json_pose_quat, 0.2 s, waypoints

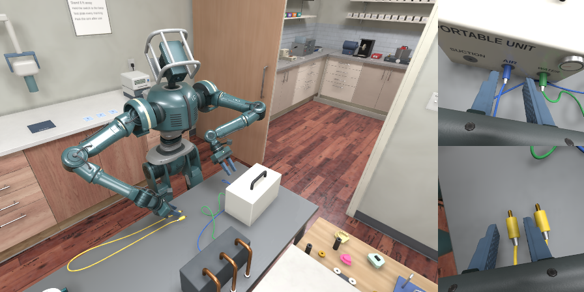R 325 -246 26, 12 65 -75, 98 -20 -1, 34. L 403 58 143, 70 5 -71, 7 -100 0, 34. Base. Camera 1022 -708 899, -58 62 -53, 72 69 2
{"right": {"position": [0.325, -0.246, 0.026], "rotation": [0.228, -0.724, -0.591, -0.272], "gripper": 0.034}, "left": {"position": [0.403, 0.058, 0.143], "rotation": [0.015, -0.924, -0.031, -0.381], "gripper": 0.034}, "base": [0.000, 0.000, 0.000]}

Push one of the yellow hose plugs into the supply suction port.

{"right": {"position": [0.326, -0.244, 0.018]}, "left": {"position": [0.404, 0.058, 0.143]}}
